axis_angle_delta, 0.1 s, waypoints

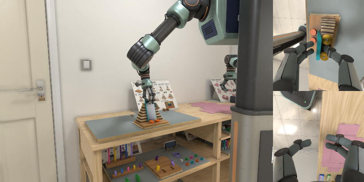R 422 -229 192, 0 0 -100, 87 50 0, 35, tips 0 -26 130, 12 26 131, -12 25 131. L 294 392 154, -25 -11 -96, 87 41 -27, 25, tips 0 22 145, 12 -20 147, -12 -20 147. Base. Camera -700 537 326, 99 -7 -10, -7 -100 -2

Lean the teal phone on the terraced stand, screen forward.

right position: 0.0 0.0 0.0; rotation: -0.02 0.08 -1.00 0.4; gripper: 3.5; thumb: 0.0 0.0 0.0; index: 0.0 -0.1 0.0; middle: 0.0 0.0 0.0
left position: 0.5 0.3 1.3; rotation: 0.70 -0.63 -0.35 0.5; gripper: 3.1; thumb: 0.0 0.3 0.1; index: 0.0 -0.3 0.0; middle: 0.0 -0.3 0.0
base: 0.0 0.0 0.0
